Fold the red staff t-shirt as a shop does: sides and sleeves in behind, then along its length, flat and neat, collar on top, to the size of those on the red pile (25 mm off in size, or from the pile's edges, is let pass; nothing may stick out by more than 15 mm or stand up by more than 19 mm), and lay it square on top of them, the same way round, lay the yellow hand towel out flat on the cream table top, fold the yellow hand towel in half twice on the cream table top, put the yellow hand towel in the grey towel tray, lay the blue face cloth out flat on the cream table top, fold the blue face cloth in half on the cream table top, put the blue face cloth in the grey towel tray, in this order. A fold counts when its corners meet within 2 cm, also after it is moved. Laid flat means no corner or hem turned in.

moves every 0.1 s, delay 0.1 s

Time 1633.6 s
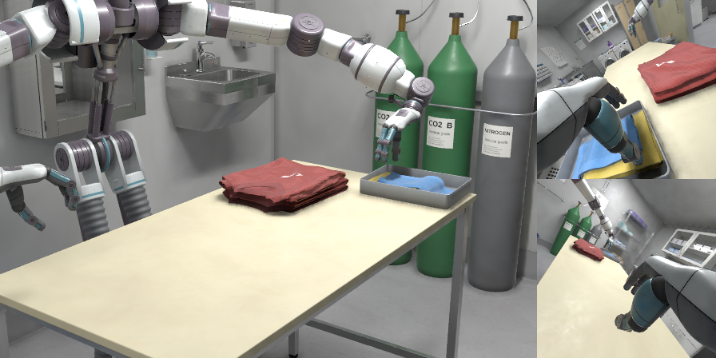C517 R381645661544587523576450541060t521518653i530598655m506598655e285581724 L601664855481597483550524583112t521508653i530376655m506376655e534574918

L496503503499500503500
L496503503498500503500
L496503503498500503500
L496503503499500503500
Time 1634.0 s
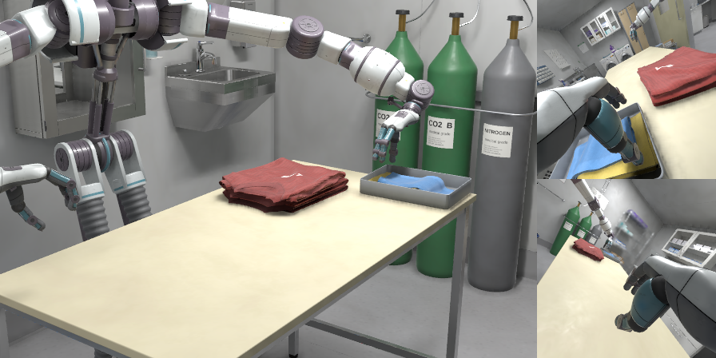C517 R381645661544587523576450541060t521518653i530598655m506598655e285581724 L599665856476595480548529583112t521508653i530376655m506376655e533577918

L497503503499500503500
L497503502499500503500
L498503501
L499502501500500501500
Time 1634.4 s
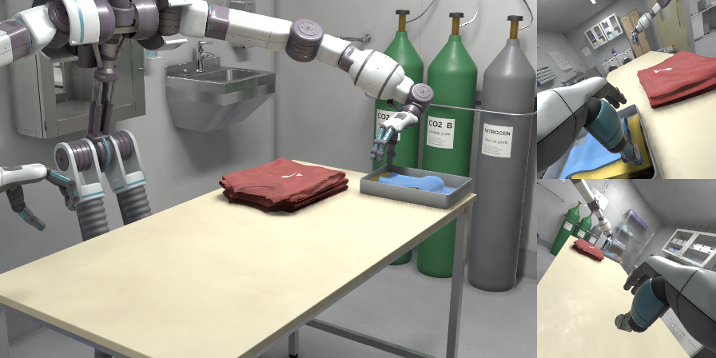C517 R381645661544587523576450541060t521518653i530598655m506598655e285581724 L597666857473594479547532582112t521508653i530376655m506376655e533579917

hold
L499500500
hold
hold
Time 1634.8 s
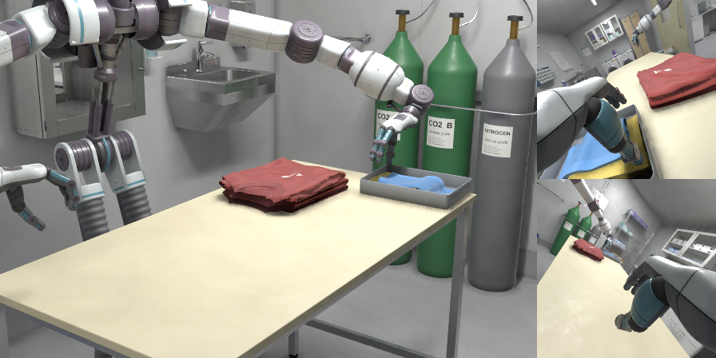C517 R381645661544587523576450541060t521518653i530598655m506598655e285581724 L597666857472594479547532582112t521508653i530376655m506376655e533579917

L500501500
L500503500
L500505500
L500506500
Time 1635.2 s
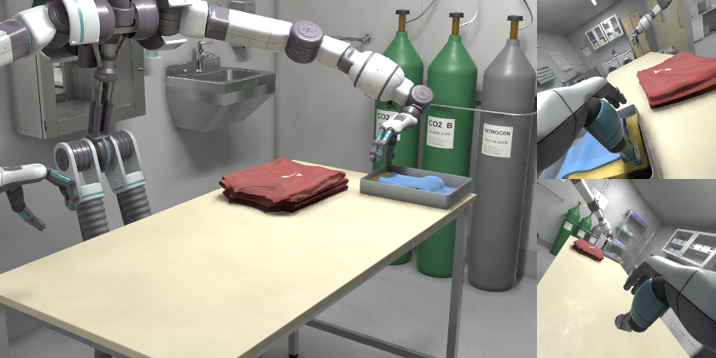C517 R381645661544587523576450541060t521518653i530598655m506598655e285581724 L597667858472594479547532582112t521508653i530376655m506376655e533580917

L500506500
L500506501
L500505501
L500505501
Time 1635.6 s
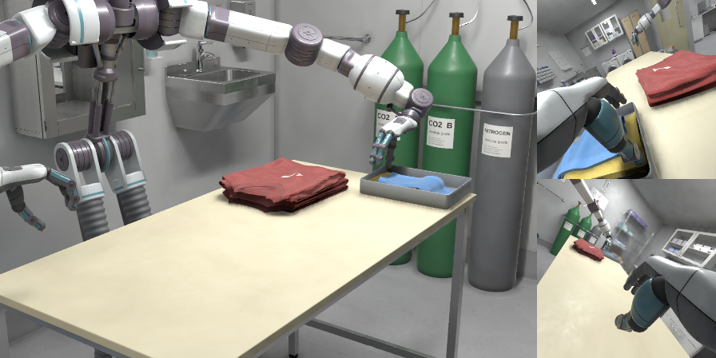C517 R381645661544587523576450541060t521518653i530598655m506598655e285581724 L597670858472594479547532582112t521508653i530376655m506376655e533582915

L499504500
L499504500
L500503500
L500504500
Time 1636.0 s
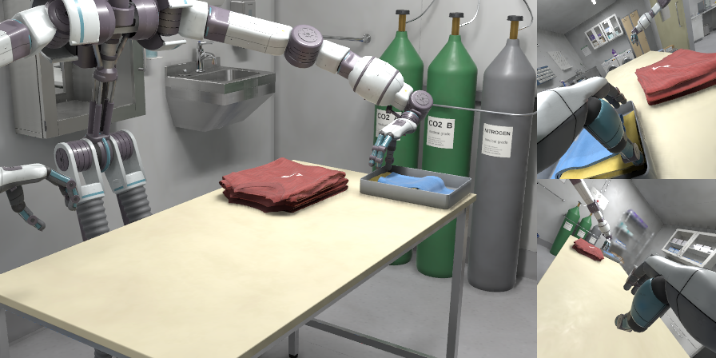C517 R381645661544587523576450541060t521518653i530598655m506598655e285581724 L597671858472594479547532582112t521508653i530376655m506376655e532583915

L500504500
L500504500
L500504499
L500505499
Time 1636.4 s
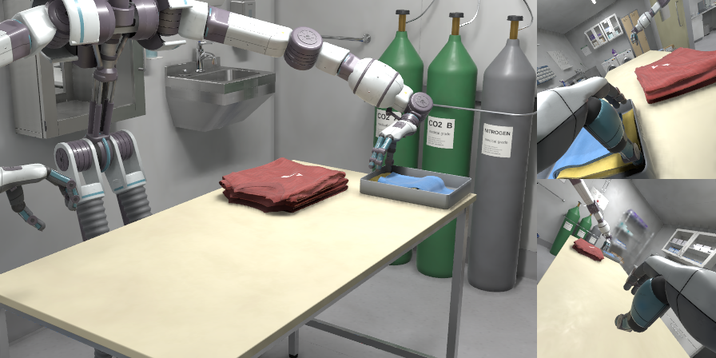C517 R381645661544587523576450541060t521518653i530598655m506598655e285581724 L597673858472594479547532582112t521508653i530376655m506376655e532585913

L500505500
L500505501
L500505500
L500505500
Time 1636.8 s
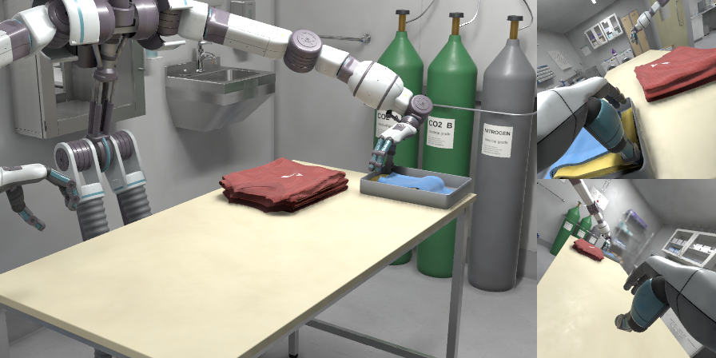C517 R381645661544587523576450541060t521518653i530598655m506598655e285581724 L597675858472594479547532582112t521508653i530376655m506376655e532587911

L501504500
L500504500
L500504500
L500503500
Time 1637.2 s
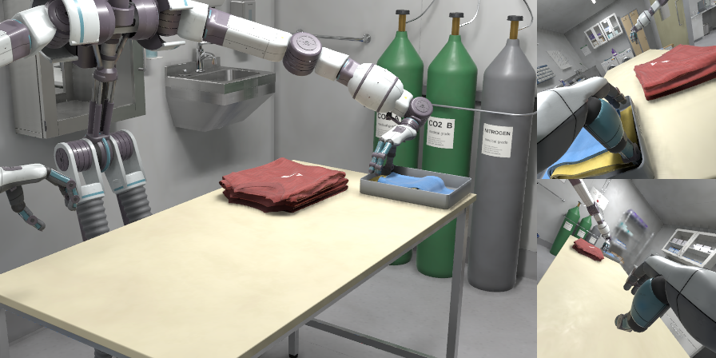C517 R381645661544587523576450541060t521518653i530598655m506598655e285581724 L597677858472594479547532582111t521508653i530376655m506376655e531589909

hold
hold
L500500500
hold
hold
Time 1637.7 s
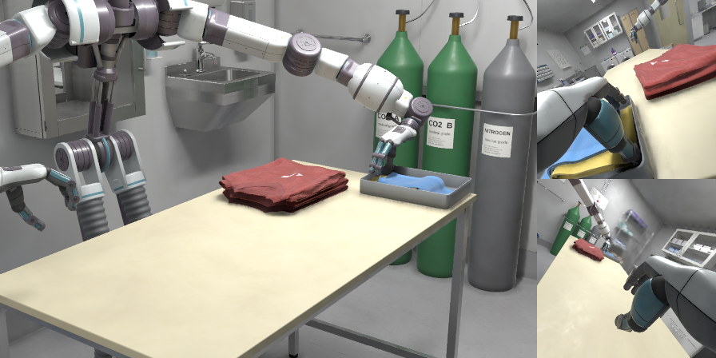C517 R381645661544587523576450541060t521518653i530598655m506598655e285581724 L597677858472594479547532582111t522508653i530376655m506376655e531589909

hold
Lt499501500
hold
hold
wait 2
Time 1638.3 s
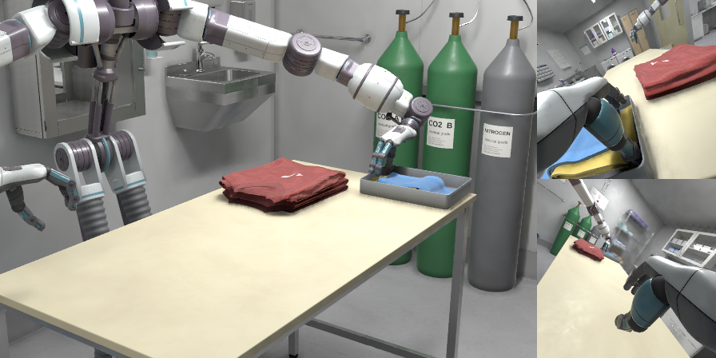C517 R381645661544587523576450541060t521518653i530598655m506598655e285581724 L597677858472594479547532582111t522508654i530376655m506376655e531590909

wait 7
Lt499502499
hold
hold
hold
hold
hold
hold
Lt499501500
hold
hold
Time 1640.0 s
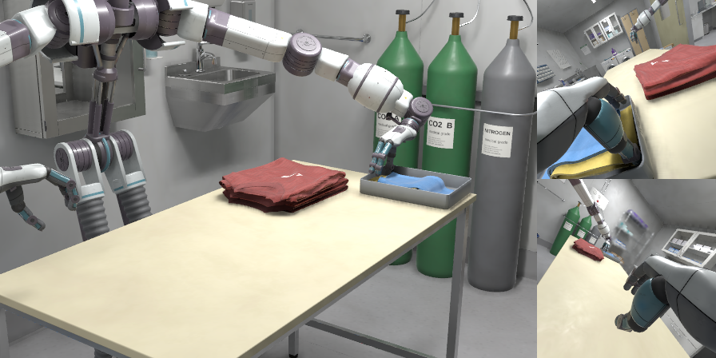C517 R381645661544587523576450541060t521518653i530598655m506598655e285581724 L597677858472594479547532582112t521509653i530376655m506376655e531590909

hold
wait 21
Lt499501499
hold
hold
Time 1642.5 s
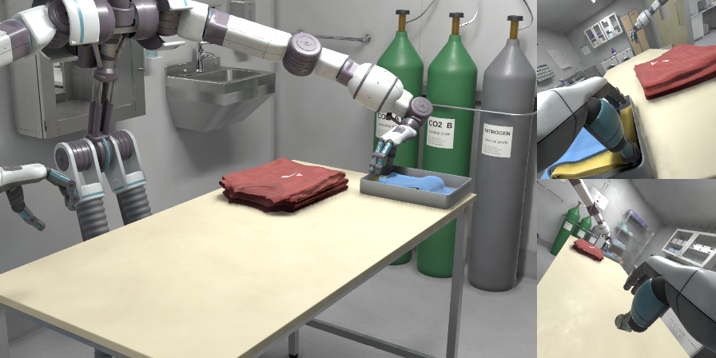C517 R381645661544587523576450541060t521518653i530598655m506598655e285581724 L597677858472594479547532582112t521508653i530376655m506376655e531589909

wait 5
Lt500500501
hold
hold
hold
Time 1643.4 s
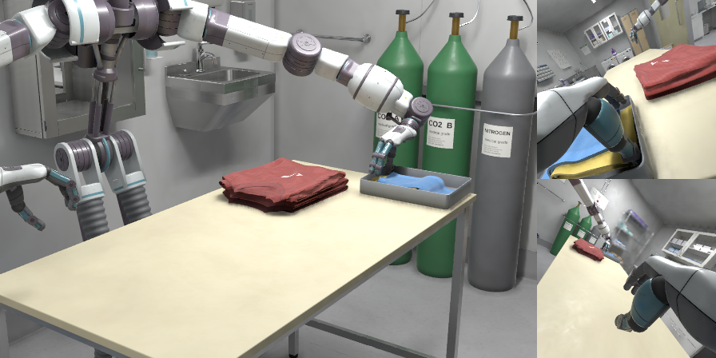C517 R381645661544587523576450541060t521518653i530598655m506598655e285581724 L597677858472594479547532582111t521508653i530376655m506376655e531590909

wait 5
Lt499501499
hold
hold
hold
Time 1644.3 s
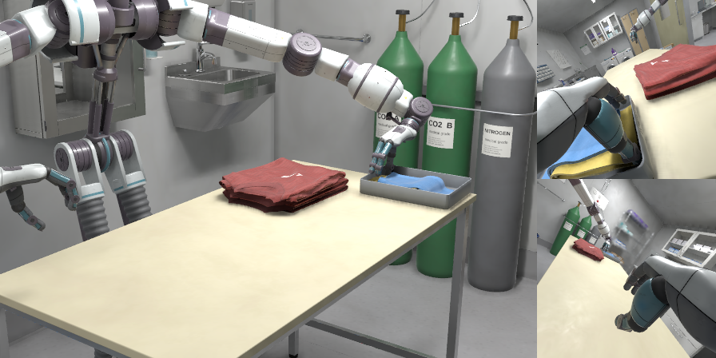C517 R381645661544587523576450541060t521518653i530598655m506598655e285581724 L597677858472594479547532582112t521508653i530376655m506376655e531589909

Lt499501500
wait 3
Lt500501500
hold
hold
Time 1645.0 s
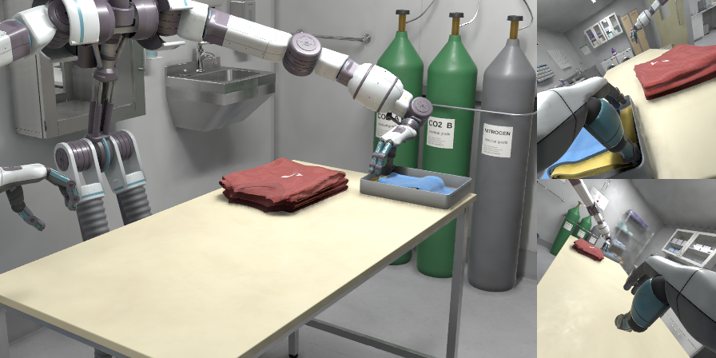C517 R381645661544587523576450541060t521518653i530598655m506598655e285581724 L597677858472594479547532582112t521509653i530376655m506376655e531589909

hold
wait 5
Lt499501499
hold
hold
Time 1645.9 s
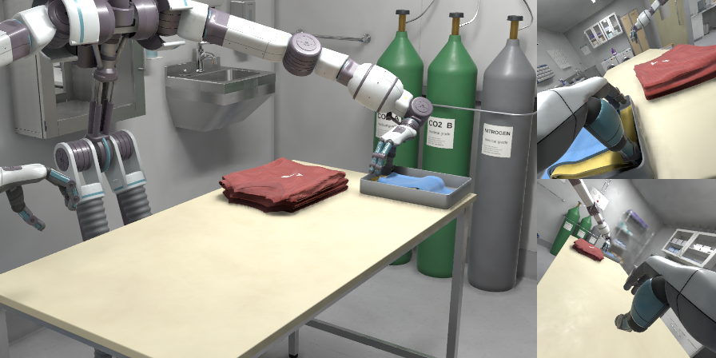C517 R381645661544587523576450541060t521518653i530598655m506598655e285581724 L597677858472594479547532582112t521508653i530376655m506376655e531589909

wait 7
Lt500500501
hold
hold
hold
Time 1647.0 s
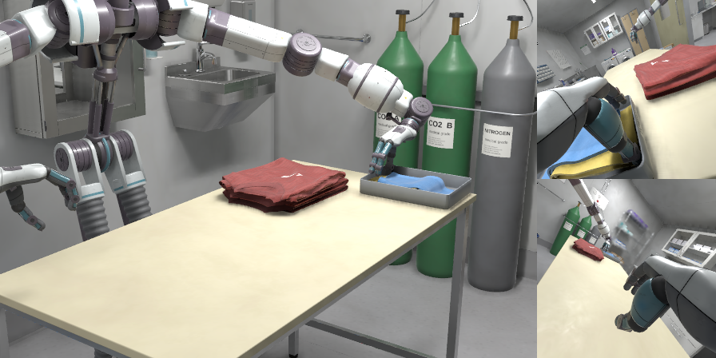C517 R381645661544587523576450541060t521518653i530598655m506598655e285581724 L597677858472594479547532582112t521508653i530376655m506376655e531590909

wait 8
Lt500501499
hold
hold
hold
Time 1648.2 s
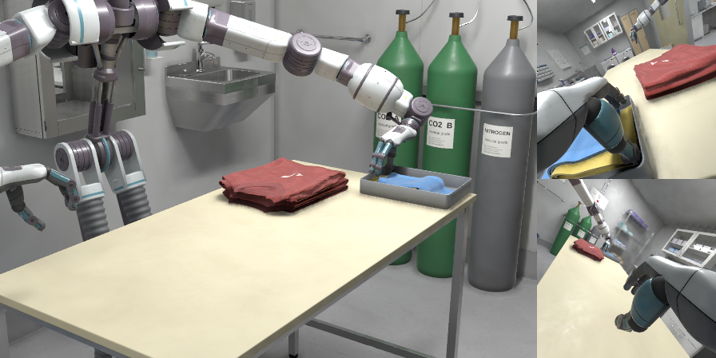C517 R381645661544587523576450541060t521518653i530598655m506598655e285581724 L597677858472594479547532582112t521508653i530376655m506376655e531589909

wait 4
Lt500500501
hold
hold
hold
Lt499500500
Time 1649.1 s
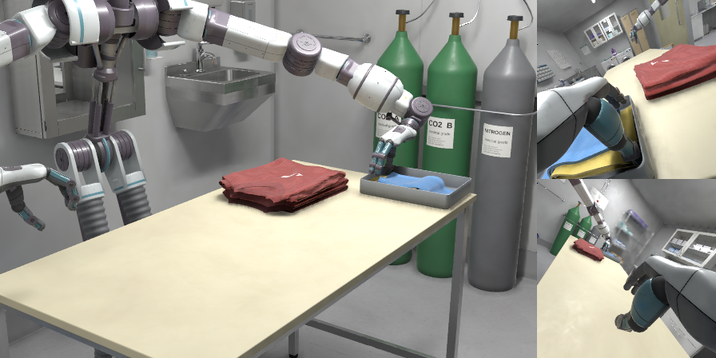C517 R381645661544587523576450541060t521518653i530598655m506598655e285581724 L597677858472594479547532582111t521508654i530376655m506376655e531589909

hold
hold
hold
Lt500501499
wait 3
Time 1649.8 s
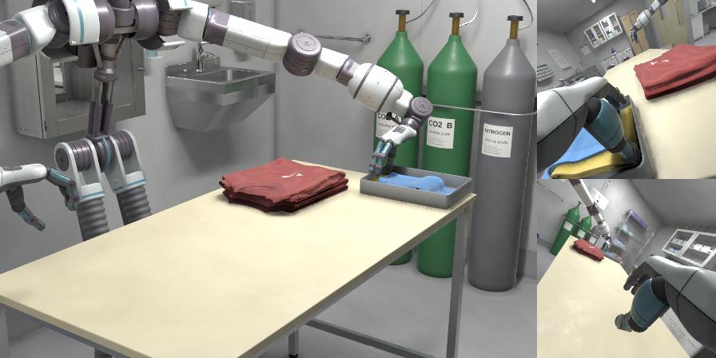C517 R381645661544587523576450541060t521518653i530598655m506598655e285581724 L597677858472594479547532582112t521508653i530376655m506376655e531589909

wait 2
L499499500
L499497500
L500494501
L500493500
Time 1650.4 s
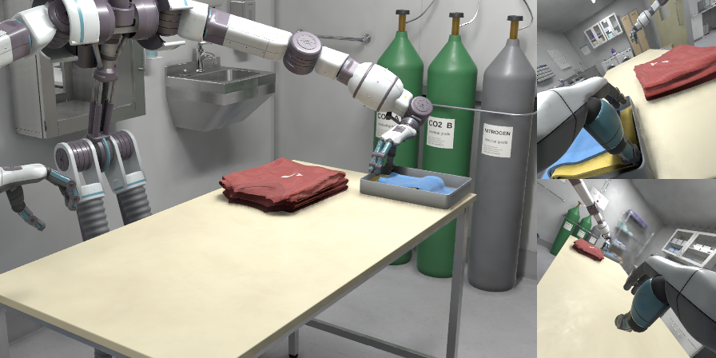C517 R381645661544587523576450541060t521518653i530598655m506598655e285581724 L597676858472594479547532582112t521509653i530376655m506376655e531588910

L500492499t500499501
L500492500
L500492501
L500493501
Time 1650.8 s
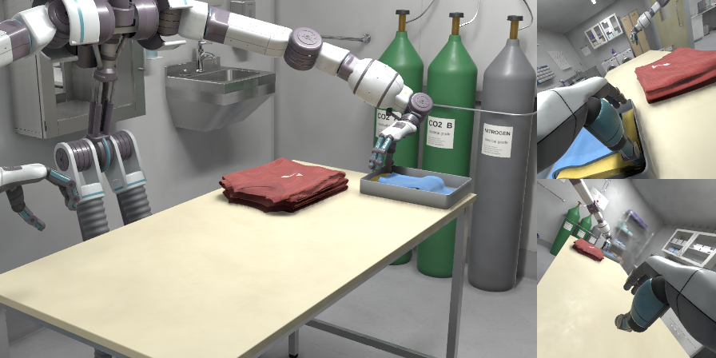C517 R381645661544587523576450541060t521518653i530598655m506598655e285581724 L597673858472594479547532582112t521508653i530376655m506376655e532585913

L499494500
L500494500
L500492500
L500490500499500501500
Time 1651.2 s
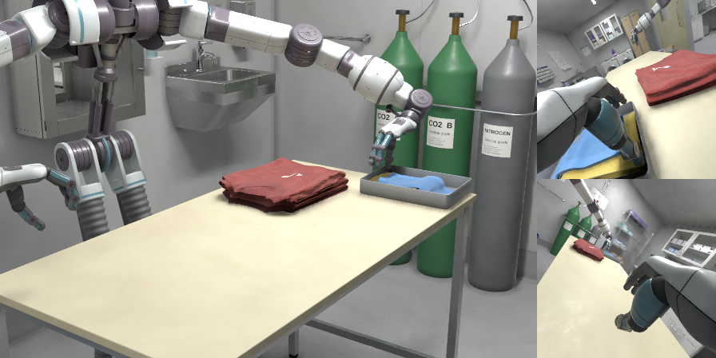C517 R381645661544587523576450541060t521518653i530598655m506598655e285581724 L596670858472594479547532582111t521508654i530376655m506376655e532583916

L500488500
L500489500
L500492500
hold
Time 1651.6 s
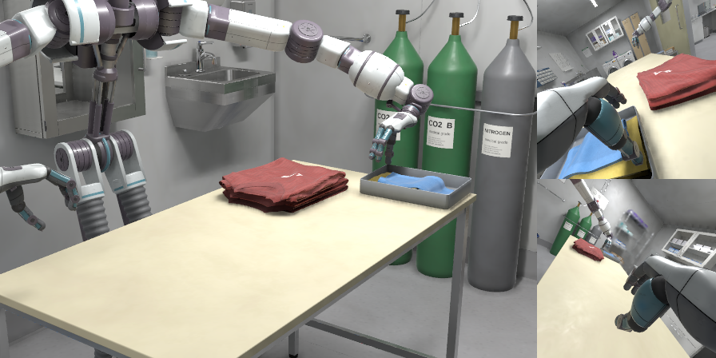C517 R381645661544587523576450541060t521518653i530598655m506598655e285581724 L596665858471593478547533582111t521508654i530376655m506376655e533579919

hold
hold
L500501500
L500503499
L500504498
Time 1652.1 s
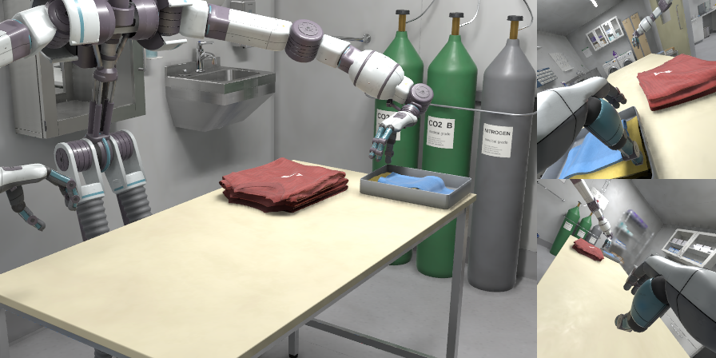C517 R381645661544587523576450541060t521518653i530598655m506598655e285581724 L596665858471593478547533582111t521508654i530376655m506376655e533579919

L500505497
L500505497
L500506498
L500505498
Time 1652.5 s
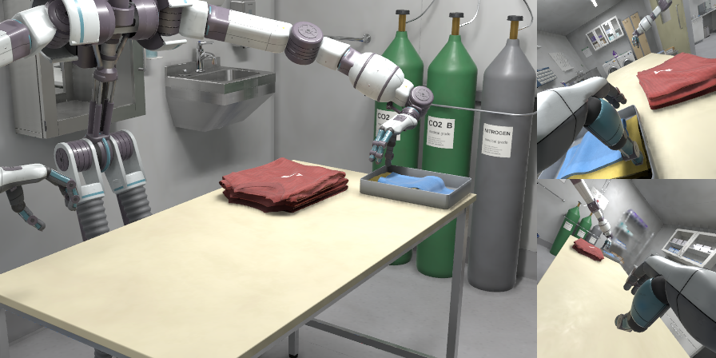C517 R381645661544587523576450541060t521518653i530598655m506598655e285581724 L596668857471593478547533582111t521508654i530376655m506376655e533581916

L500505497
L500505497
L500506498
L500506498
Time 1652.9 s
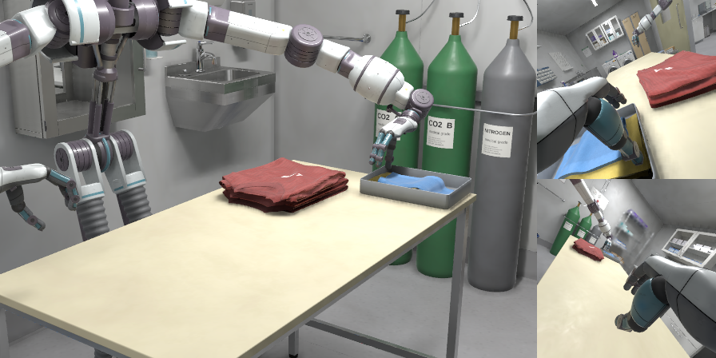C517 R381645661544587523576450541060t521518653i530598655m506598655e285581724 L596670856471593478546533582111t521508654i530376655m506376655e533583914

L500505498
L500504498
L500503499
L500503500
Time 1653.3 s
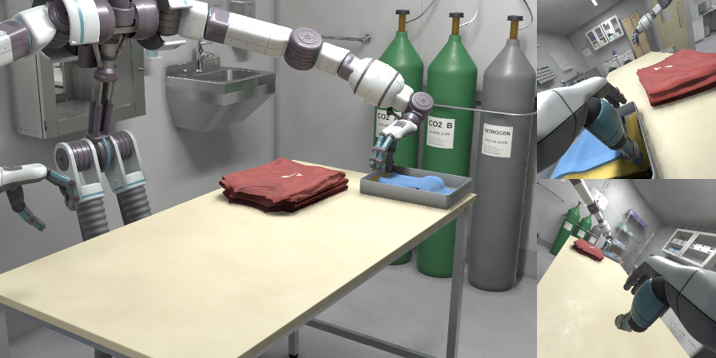C517 R381645661544587523576450541060t521518653i530598655m506598655e285581724 L596672855471593478547533582111t521508654i530376655m506376655e532585912

L500503500
L500503500
L500504500
L500504500
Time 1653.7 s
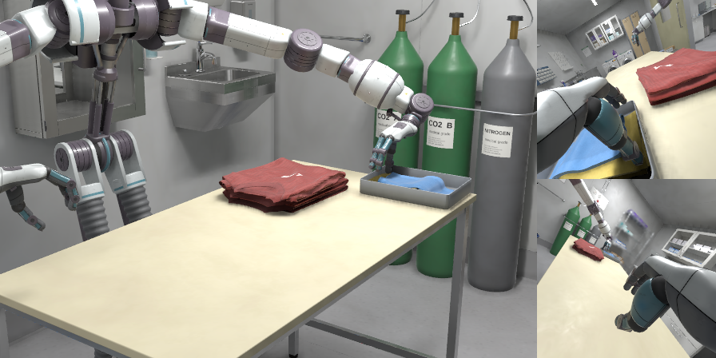C517 R381645661544587523576450541060t521518653i530598655m506598655e285581724 L596673855471593478547533582111t521508654i530376655m506376655e532586911

L500505500
L500504500
L500504500
L500504500
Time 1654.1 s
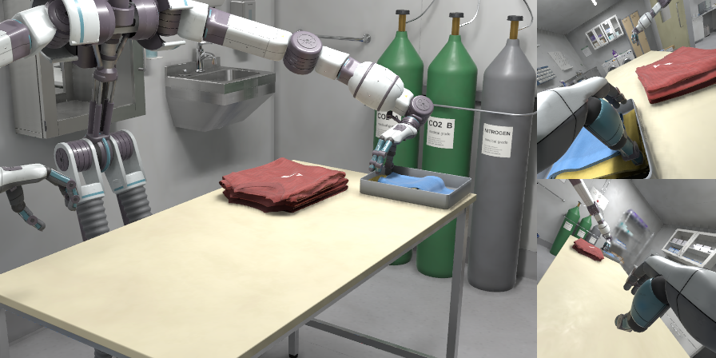C517 R381645661544587523576450541060t521518653i530598655m506598655e285581724 L596675855471593478547533582111t521508654i530376655m506376655e532588909

L500505500
L500505500t500501500
L500504500t500501499
L500500500
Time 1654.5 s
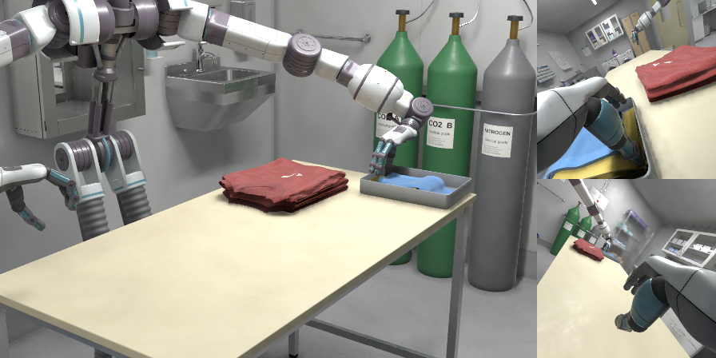C517 R381645661544587523576450541060t521518653i530598655m506598655e285581724 L596676855471593479547533582111t521507654i530376655m506376655e531590907

L500499500
hold
Lt500501500
hold
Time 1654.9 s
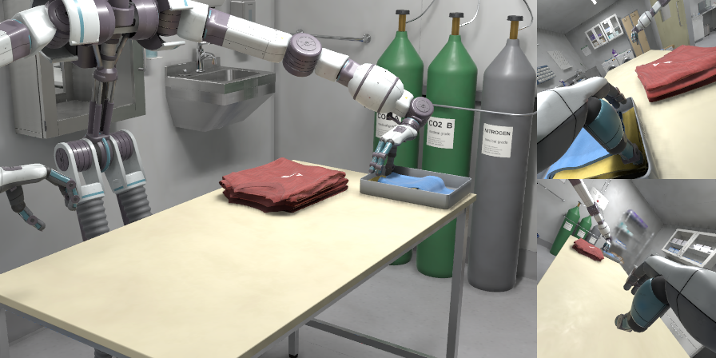C517 R381645661544587523576450541060t521518653i530598655m506598655e285581724 L597676855471593479547533582111t521508653i530376655m506376655e531590907

hold
Lt500501500
hold
L501500499
hold
L501501499
hold
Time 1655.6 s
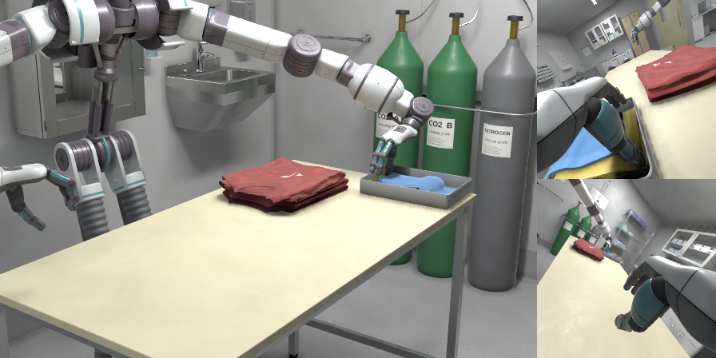C517 R381645661544587523576450541060t521518653i530598655m506598655e285581724 L597676855471593479547533582112t522509653i530376655m506376655e531590907

L501501499
L502501499
L502501499
hold
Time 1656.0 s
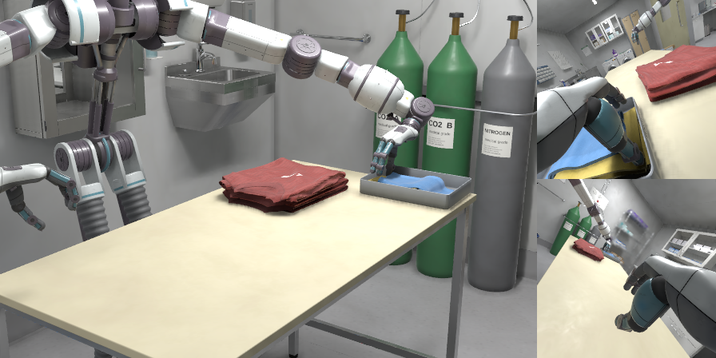C517 R381645661544587523576450541060t521518653i530598655m506598655e285581724 L597676854471593479546533582112t522509653i530376655m506376655e531592904

L501500499
hold
L500501499t498500500
hold
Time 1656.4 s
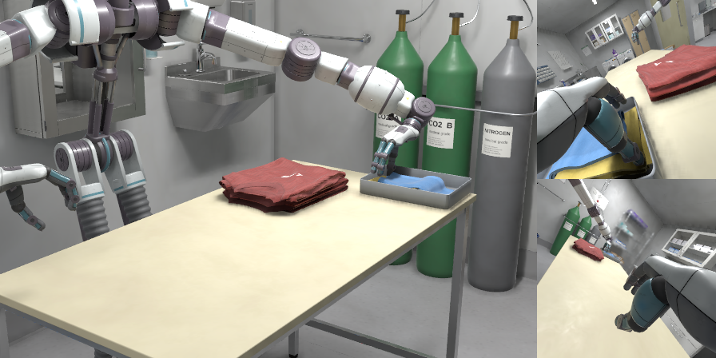C517 R381645661544587523576450541060t521518653i530598655m506598655e285581724 L598676854471593479546533582112t522509653i530376655m506376655e530593902

hold
hold
hold
L500499500
L500497500t498499500
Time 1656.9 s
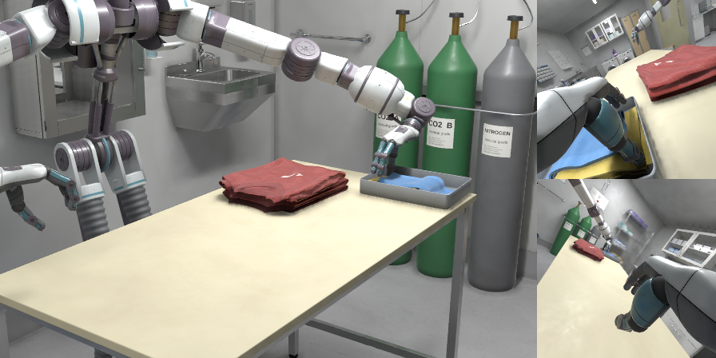C517 R381645661544587523576450541060t521518653i530598655m506598655e285581724 L598676854471593479546533582112t522509653i530376655m506376655e530593902

L500496500
L500495500499500500500
L499494500
L499493500
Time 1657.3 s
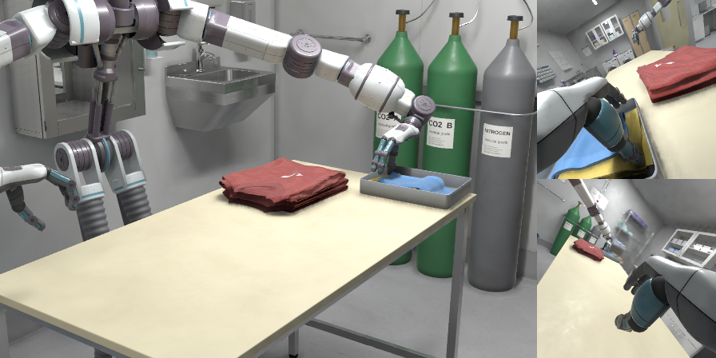C517 R381645661544587523576450541060t521518653i530598655m506598655e285581724 L598674854472593478546533582111t520508653i530376655m506376655e531591904

L500494501t501500500
L500494500
L500495499
L500495500
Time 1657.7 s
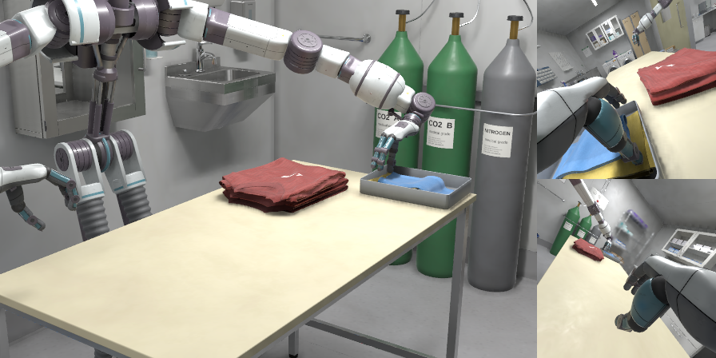C517 R381645661544587523576450541060t521518653i530598655m506598655e285581724 L598671854471593478547534582111t521508653i530376655m506376655e532587908

L499495503
L499493505
L498491507
L497490507
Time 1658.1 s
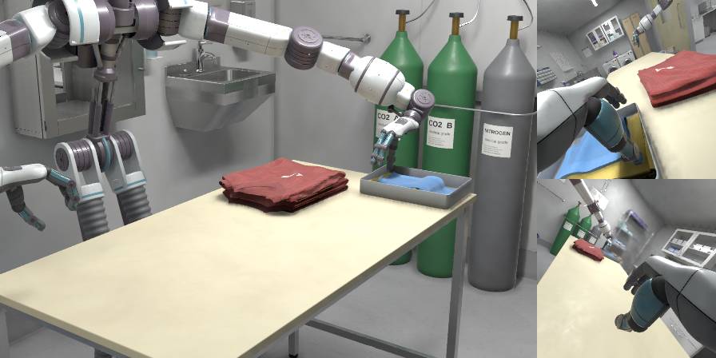C517 R381645661544587523576450541060t521518653i530598655m506598655e285581724 L597669855471593478547534582111t521508653i530376655m506376655e532584912

L497490507
L498493506
L499496503
hold
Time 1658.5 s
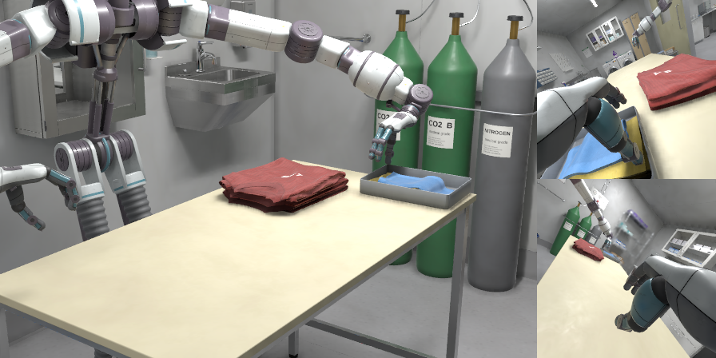C517 R381645661544587523576450541060t521518653i530598655m506598655e285581724 L596665858472593478547533582111t521508653i530376655m506376655e533580919

hold
L501499499
L502498499501500499500
L503498499501500498500
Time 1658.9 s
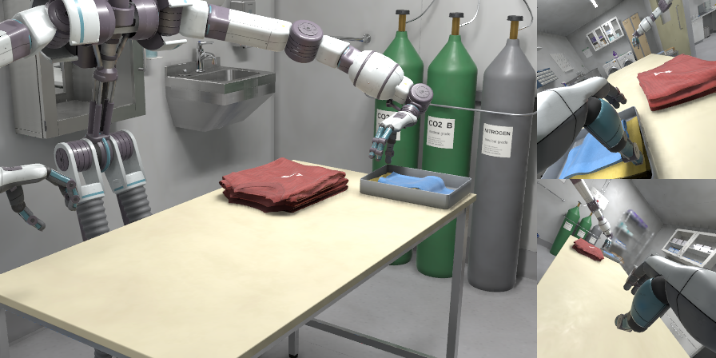C517 R381645661544587523576450541060t521518653i530598655m506598655e285581724 L597665858472593478547533582111t521508653i530376655m506376655e533580919

L504498499502500498500
L505498498502500498500
L505497498502500498500
L505497499502500497500
